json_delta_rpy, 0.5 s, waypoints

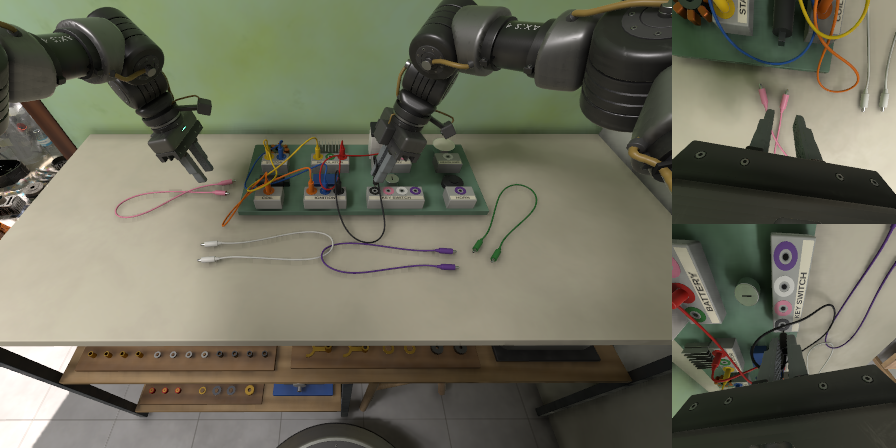R 634 -87 95, -9 33 -94, -96 -27 0, 10. L 666 299 71, -3 -26 -97, -99 12 0, 28. Base. Camera 126 1 535, 64 0 -77, 0 -100 0

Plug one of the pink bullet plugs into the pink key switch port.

{"right": {"position": {"x": 0.5, "y": -2.4, "z": -20.8}, "rotation": {"roll": 0.1, "pitch": 0.0, "yaw": 0.0}, "grip": 0.00}, "left": {"position": {"x": -3.5, "y": -33.8, "z": -53.1}, "rotation": {"roll": 0.1, "pitch": -0.4, "yaw": -2.0}}}
